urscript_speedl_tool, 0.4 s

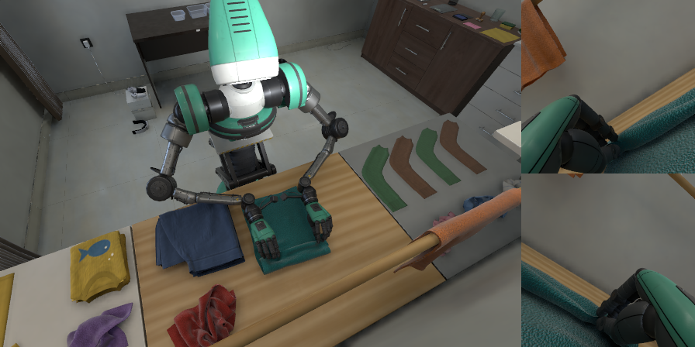R 63 904 313, 34 70 -63, 25 -71 -66, 0, tips 15 39 125, 22 52 126, 4 51 125, -12 47 122, -28 49 109. L 231 903 373, 16 70 -69, -25 71 66, 0, tips 16 -38 124, 21 -54 127, 1 -51 127, -13 -47 121, -27 -49 109. Base. Camera 1738, 1 80 61, 100 -1 0

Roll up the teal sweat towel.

speedl(in_tool([0.000, -0.006, 0.001, 0.00, 0.00, 0.00]), a=5) # right
rq_move(255) # right
set_thumb([0.000, 0.000, 0.000]) # right
set_index([0.000, 0.000, 0.000]) # right
set_middle([0.000, 0.000, 0.000]) # right
set_ring([0.000, 0.000, 0.000]) # right
set_little([0.000, 0.000, 0.000]) # right
speedl(in_tool([-0.001, 0.007, 0.001, 0.02, 0.01, -0.01]), a=5) # left
rq_move(255) # left
set_thumb([0.000, 0.000, 0.000]) # left
set_index([0.000, 0.000, 0.000]) # left
set_middle([0.000, 0.000, 0.000]) # left
set_ring([0.000, 0.000, 0.000]) # left
set_little([0.000, 0.000, 0.000]) # left
set_base([0.000, 0.000, 0.000])
